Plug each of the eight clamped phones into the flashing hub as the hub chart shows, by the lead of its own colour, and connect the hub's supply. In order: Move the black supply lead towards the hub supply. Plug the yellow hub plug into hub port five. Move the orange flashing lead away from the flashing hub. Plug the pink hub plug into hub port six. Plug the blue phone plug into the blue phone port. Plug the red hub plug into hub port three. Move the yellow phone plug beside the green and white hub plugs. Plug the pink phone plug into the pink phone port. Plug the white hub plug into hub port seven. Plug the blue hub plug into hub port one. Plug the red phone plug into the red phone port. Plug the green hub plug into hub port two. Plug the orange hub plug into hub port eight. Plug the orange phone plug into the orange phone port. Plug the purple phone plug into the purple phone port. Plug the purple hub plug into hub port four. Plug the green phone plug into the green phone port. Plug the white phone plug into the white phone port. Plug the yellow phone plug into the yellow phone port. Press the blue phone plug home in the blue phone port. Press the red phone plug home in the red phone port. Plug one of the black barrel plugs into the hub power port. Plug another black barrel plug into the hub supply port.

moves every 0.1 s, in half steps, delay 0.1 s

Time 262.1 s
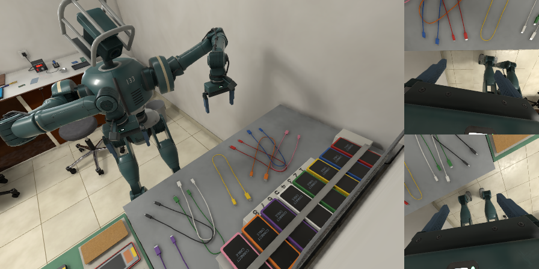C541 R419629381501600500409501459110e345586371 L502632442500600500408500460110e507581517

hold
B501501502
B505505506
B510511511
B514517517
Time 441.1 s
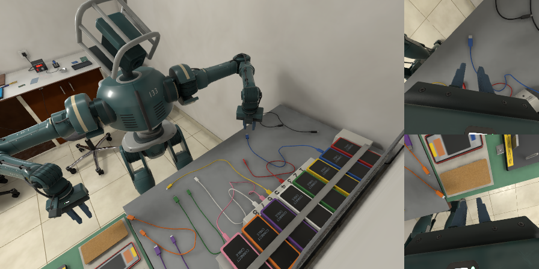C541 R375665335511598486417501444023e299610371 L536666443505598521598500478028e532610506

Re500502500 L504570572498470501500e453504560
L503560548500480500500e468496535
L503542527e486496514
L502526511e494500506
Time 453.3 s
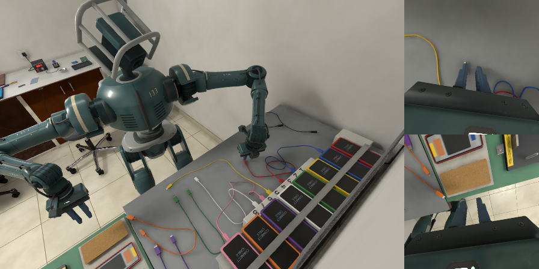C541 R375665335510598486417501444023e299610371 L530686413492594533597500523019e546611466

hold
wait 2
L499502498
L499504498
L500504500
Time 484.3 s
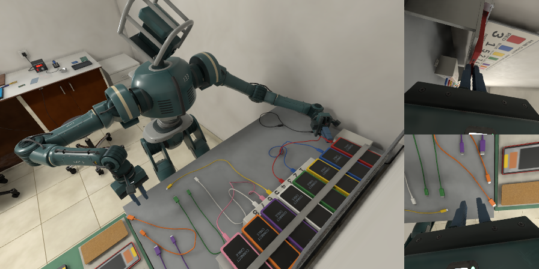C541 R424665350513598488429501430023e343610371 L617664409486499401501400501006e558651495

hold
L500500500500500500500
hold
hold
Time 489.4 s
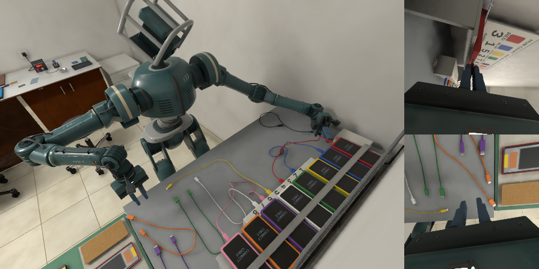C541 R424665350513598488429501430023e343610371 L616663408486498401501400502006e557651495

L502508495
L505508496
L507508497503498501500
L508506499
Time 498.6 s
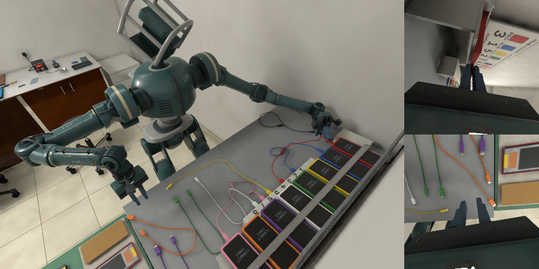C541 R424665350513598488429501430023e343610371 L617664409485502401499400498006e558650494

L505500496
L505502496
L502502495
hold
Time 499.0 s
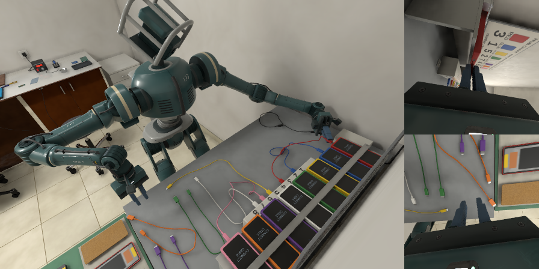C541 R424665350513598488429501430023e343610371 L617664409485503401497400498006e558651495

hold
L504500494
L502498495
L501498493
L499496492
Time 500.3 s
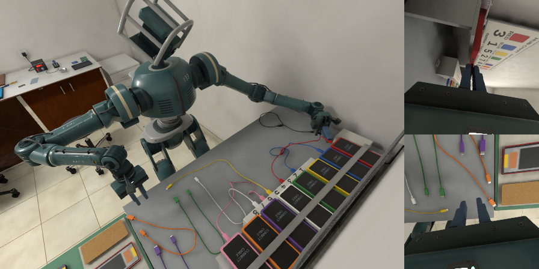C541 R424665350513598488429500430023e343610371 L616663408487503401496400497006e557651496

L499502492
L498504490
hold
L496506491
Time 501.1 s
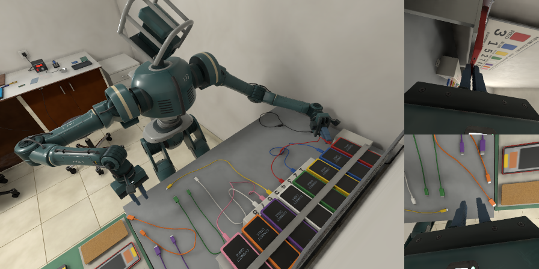C541 R424665350513598488429500430023e343610371 L615664407487503401496400498006e557652496

L501506493
L502506495
L502508495
L505508496
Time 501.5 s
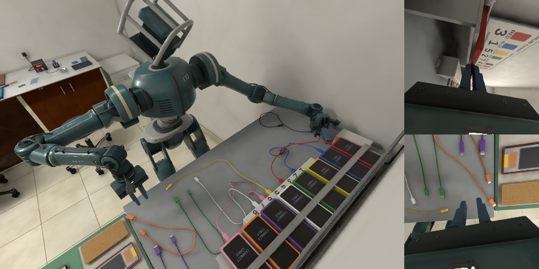C541 R424665350513598488429501430023e343610371 L615665407486503401496400498006e557652496

hold
L506506498
L508508499
L508508499
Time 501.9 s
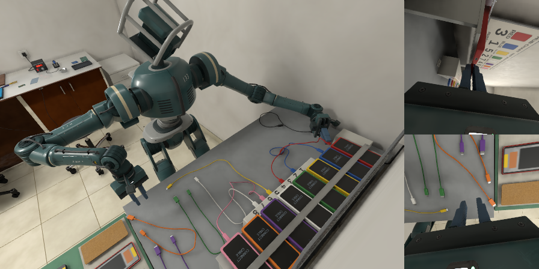C541 R424665350513598488429501430023e343610371 L615665408486503401496400498006e557652495

L508506499
L502502499
L499498498
L501498497
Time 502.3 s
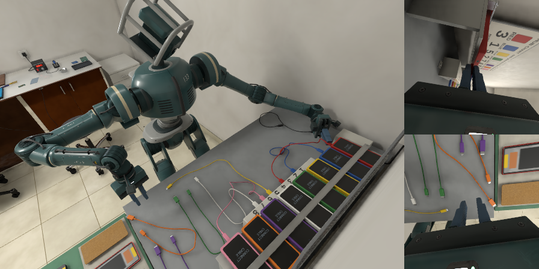C541 R424665350513598488429501430023e343610371 L616666407487503401496400497006e557652494

L504500494
L504502494
L504500494
L505500491
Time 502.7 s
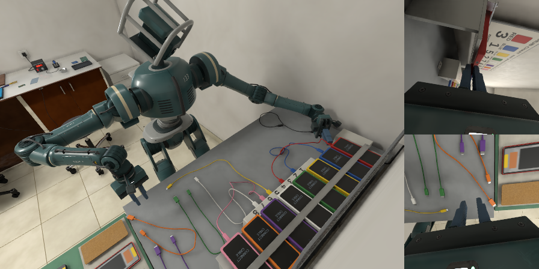C541 R424665350513598488429501430023e343610371 L617666407486503401496400497006e557651493

L507500491500500500500
hold
L506500489498500501500
L508500488
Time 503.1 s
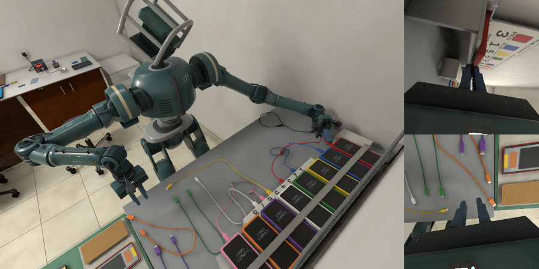C541 R424665350513598488429501430023e343610371 L617666407485503401496400498006e558650491

L507500486500500500500
L507500486500500500500
L507500486500500500500
L505500487500500500500
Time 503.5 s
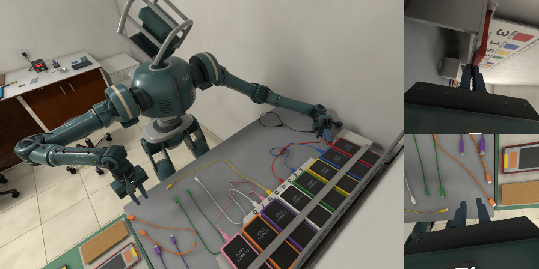C541 R424665350513598487429500430023e343610371 L617666407482503402496400498006e559649489

L505500485500500500500
L501502497500500500500
hold
hold
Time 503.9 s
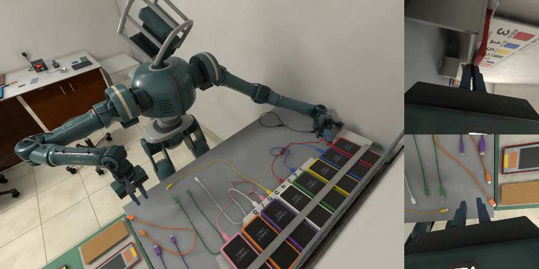C541 R424665350513598488429501430023e343610371 L617666407481503402496400498006e559648487

hold
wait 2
L504500494
L505500491
L507500491
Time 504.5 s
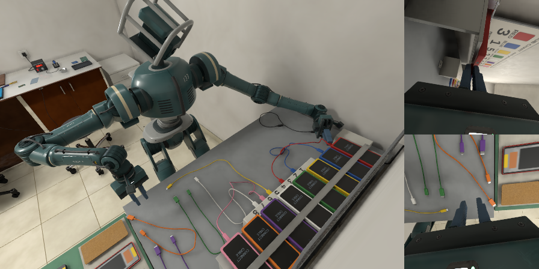C541 R424665350513598488429501430023e343610371 L617666407481503402496400498006e560648487

L509500490
hold
L508500488
hold
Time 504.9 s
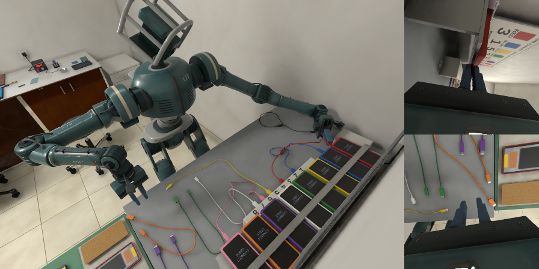C541 R424665350513598488429501430023e343610371 L617666407480503402496400498006e560647486

hold
L510500487500494500500
L509500485500488500500
L509500485500482500500
L509500485498480501500
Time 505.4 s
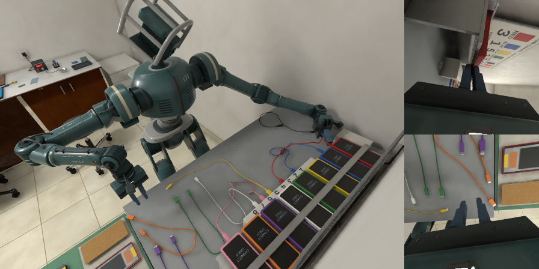C541 R424665350513598488429501430023e343610371 L617666406483503401495400497006e559648488

L509500485498482501500
L511500485
L511500485500492500500
hold
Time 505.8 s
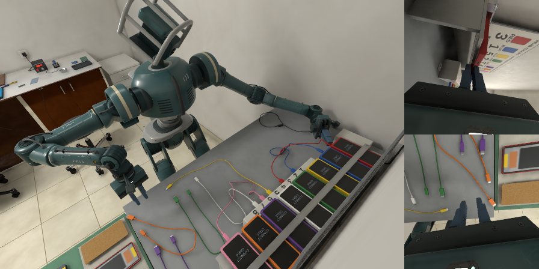C541 R424665350513598487429501430023e343610371 L617666406490503401496400498006e556653494

hold
hold
L511500485498498501500
L512500486498504501500
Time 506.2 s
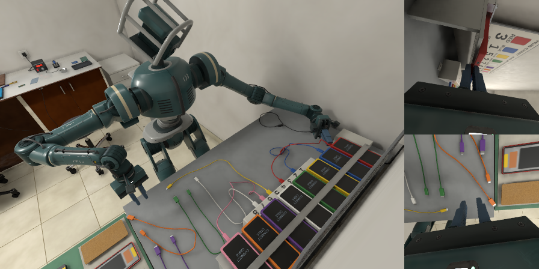C541 R424665350513598487429500430023e343610371 L617666406491503400496400498006e556653495

L510500487500510500500
L511500489500514500500
L510500487500514500500
L507498486500508500500
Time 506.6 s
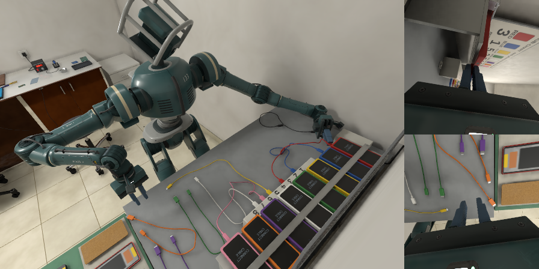C541 R424665350513598487429500430023e343610371 L617666407479502402496400499006e560648486

L505498487
L505498487500498500500
hold
hold
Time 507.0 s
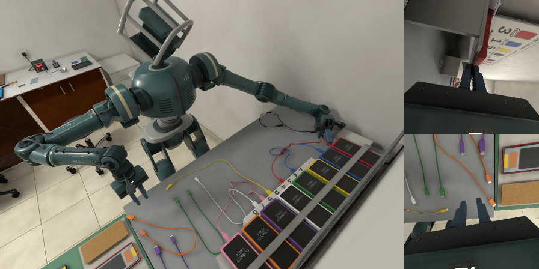C541 R424665350513598488429500430023e343610371 L618666407476503403496400498006e562640478

hold
L507498486500492500500
L506500484497484499500
L506498482497478499500
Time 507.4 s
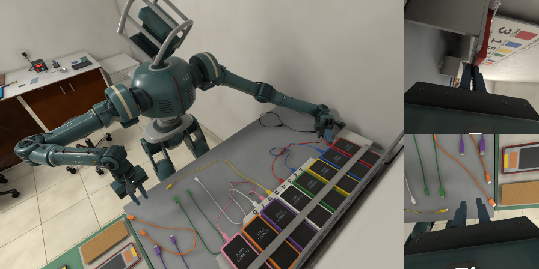C541 R424665350513598488429501430023e343610371 L617666407480503402495400498006e560646484

L507498482498478501500
L509498481498478501500
L509498481497478499500
L509498481499478498500
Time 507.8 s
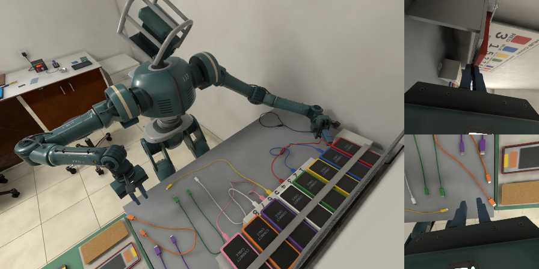C541 R424665350513598487429501430023e343610371 L617666406491502400496400498006e556653493

L511498480498478501500
L512498482498484501500
hold
hold
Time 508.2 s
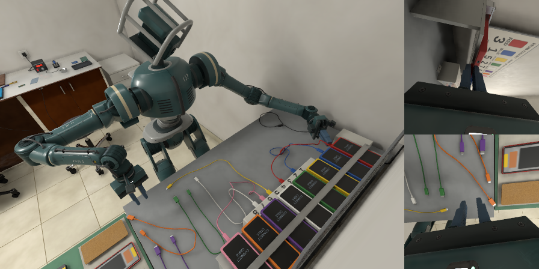C541 R424665350513598487429500430023e343610371 L616666406500502400496400498006e553657499

L512498482
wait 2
L510498483
L511498485500502500500
L512498486500510500500
L512498486498514501500
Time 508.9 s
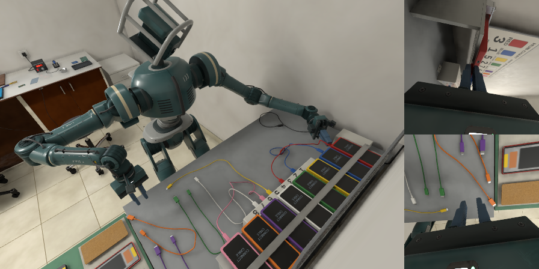C541 R424665350513598487429500430023e343610371 L617666406496503400496400498006e555655497

L510498487498512501500
L510498487500512500500
L511498489500514500500
L510498487500514500500
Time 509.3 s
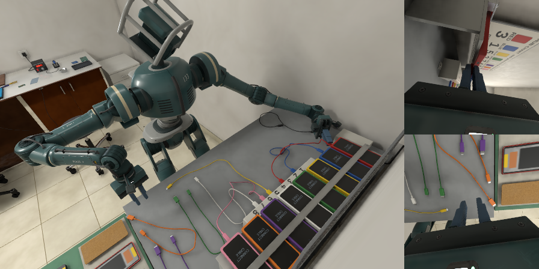C541 R424665350513598487429500430023e343610371 L617666406485502401496400498006e558651490

L506496489500510500500
hold
hold
hold
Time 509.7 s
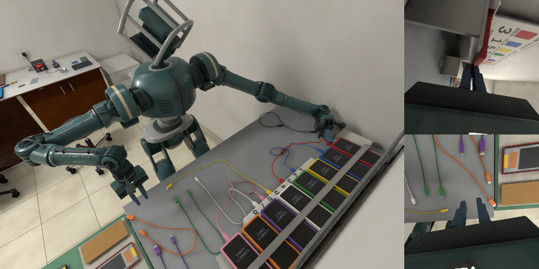C541 R424665350513598488429500430023e343610371 L618666407476503403496400498006e562640478

L504500494499494503500
L498500501497490503500
L492500508495488504500
L494494516496488506500
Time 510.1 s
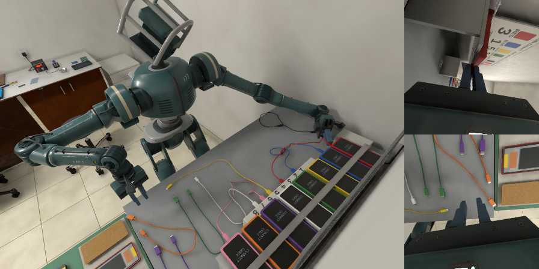C541 R424665350513598488429501430023e343610371 L617666407479502402497400498006e560646484

L502486525496488506500
L514484529498492505500
L524490527499496503500
L520496516
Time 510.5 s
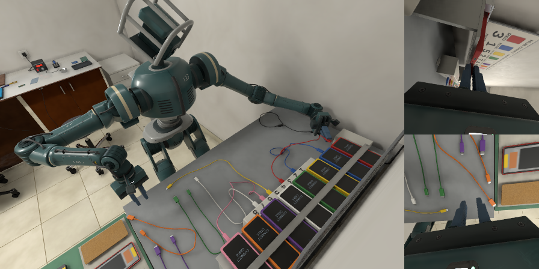C541 R424665350513598488429501430023e343610371 L618664411487499401501400501006e557652495

hold
L501500502
hold
hold
hold
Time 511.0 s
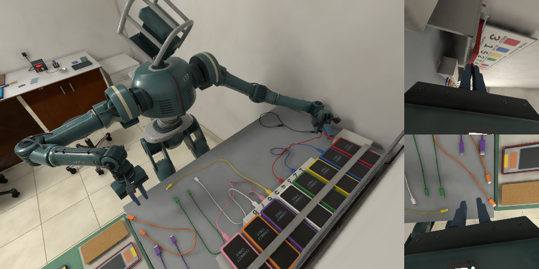C541 R424665350513598488429501430023e343610371 L620664414487499401501400501006e558650494

L495502498500492500500
L490502496500484500500
L489500494
L493498490
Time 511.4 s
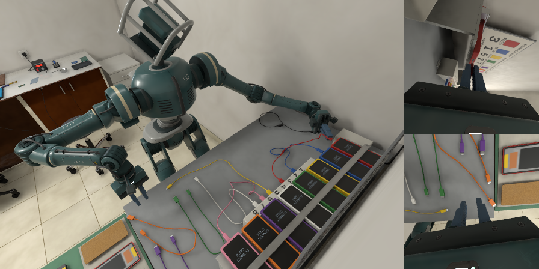C541 R424665350513598488429501430023e343610371 L619664413494499400501400501006e555654499

L499500487
L502500490
hold
hold
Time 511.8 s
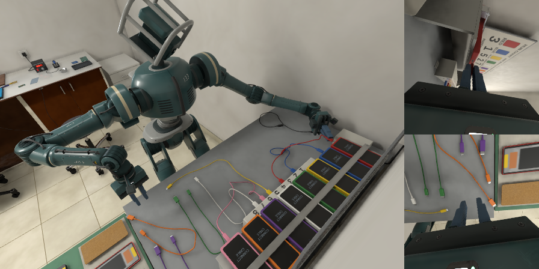C541 R424665350513598488429501430023e343610371 L619663411494499400501400501006e555655499

hold
L502500499500498500500
L503500497
L503500497500498500500
L504500494
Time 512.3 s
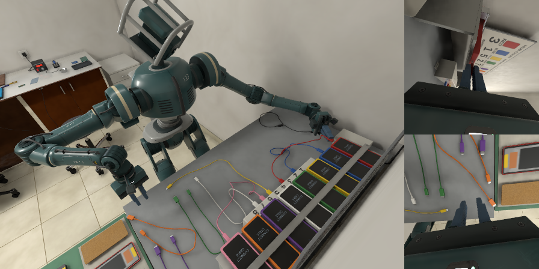C541 R424665350513598488429501430023e343610371 L619664411495499400501400501006e555655498

L504500494
L500500500
hold
hold
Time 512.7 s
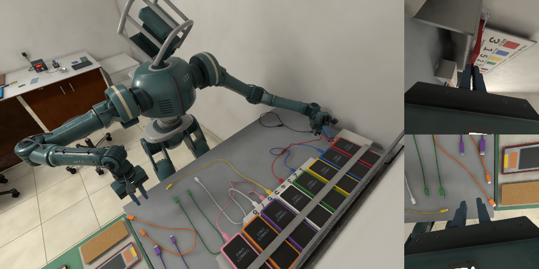C541 R424665350513598488429501430023e343610371 L619664410496499400501400501006e555655498

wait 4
L501500497
hold
L503500497
hold
L503500497
hold
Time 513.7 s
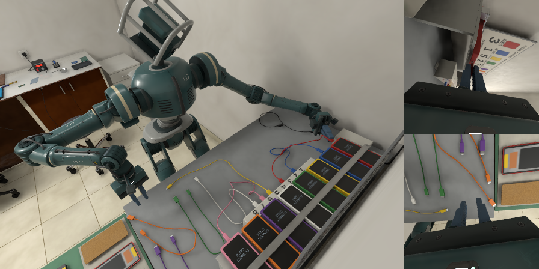C541 R424665350513598488429501430023e343610371 L619663410495499400501400501006e555655498

hold
L504502494
L505500496
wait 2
L502500495
hold
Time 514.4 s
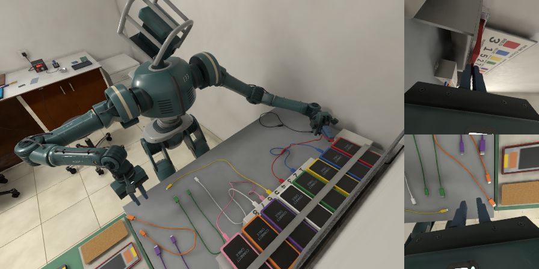C541 R424665350513598488429501430023e343610371 L619663410495499400501400501006e555655498

hold
hold
L505500496
L504498494
L502498495
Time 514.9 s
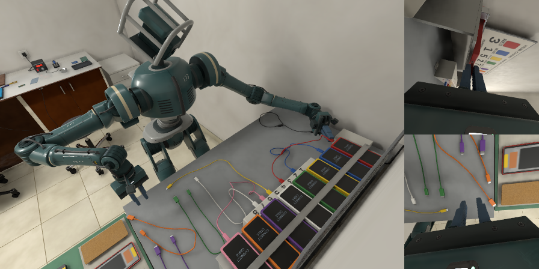C541 R424665350513598488429501430023e343610371 L619663410495499400501400501006e555655497

L502500495
hold
hold
L504500494
hold
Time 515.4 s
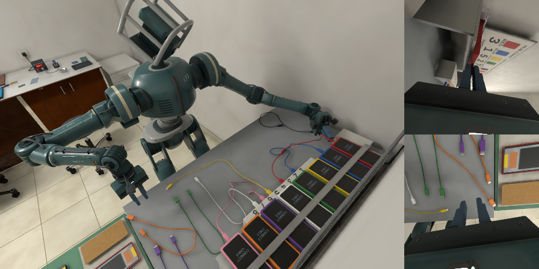C541 R424665350513598488429501430023e343610371 L619663410495499400501400501006e555655497

L501500493
hold
hold
L501504493
L502504495
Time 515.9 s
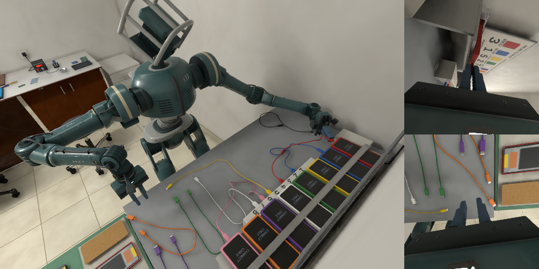C541 R424665350513598488429500430023e343610371 L619663410495499400501400501006e555655498

hold
L504504494
L505506496
hold
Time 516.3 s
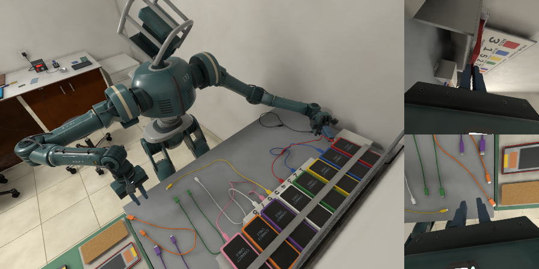C541 R424665350513598488429501430023e343610371 L619664410495499400501400501006e555655497

L507504497
hold
L508502499
hold
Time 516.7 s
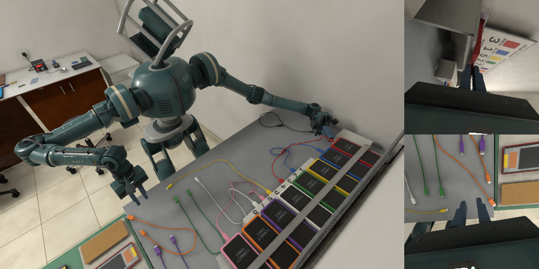C541 R424665350513598488429501430023e343610371 L619664410494499400501400501006e555655497

L508500499
L508498499
L508496499
L507496497
hold
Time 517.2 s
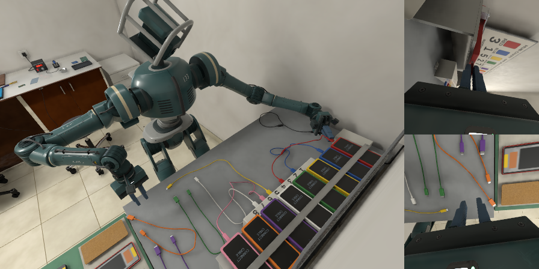C541 R424665350513598488429501430023e343610371 L619663410494500400501400500006e555654497

L506494498
L505494496
L504494494
L502496495
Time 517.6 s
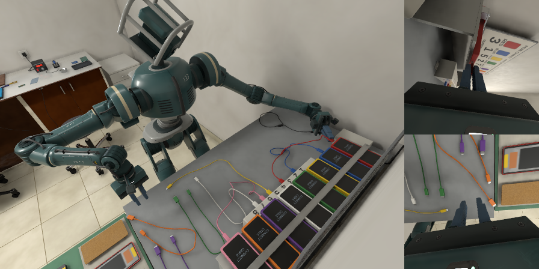C541 R424665350513598488429500430023e343610371 L619663410495500400502400500006e555655498

hold
L501498493
L501498491
L499500492
L499502494
